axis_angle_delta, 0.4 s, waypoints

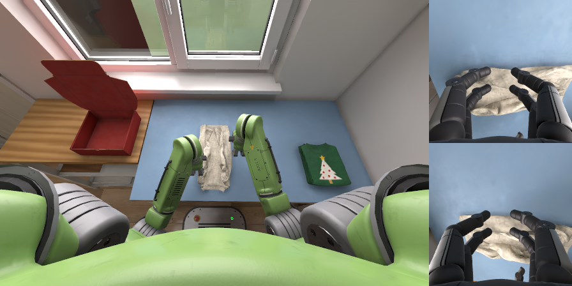R 429 -110 91, 24 0 -97, -97 0 -24, 34, tips 18 -25 147, 18 25 147, -18 25 147, -18 -25 147. L 349 76 62, 16 -4 -99, 99 1 16, 34, tips 18 26 147, 18 -25 147, -18 -25 147, -18 25 147. Base. Head 0 62. Camera 96 0 747, 47 0 -88, 0 -100 0

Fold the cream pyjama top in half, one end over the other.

right position: -15.9 2.7 -2.9; rotation: 0.01 -1.00 -0.02 7.7; gripper: 3.4; index: 0.0 0.0 0.0; middle: 0.0 0.0 0.1; ring: 0.0 0.0 0.0
left position: -7.3 0.7 0.0; rotation: 0.17 -0.99 0.01 12.8; gripper: 3.4; thumb: 0.0 0.0 0.0; index: 0.0 0.0 0.0; middle: 0.0 0.0 0.0; ring: 0.0 0.0 0.0
base: 0.0 0.0 0.0
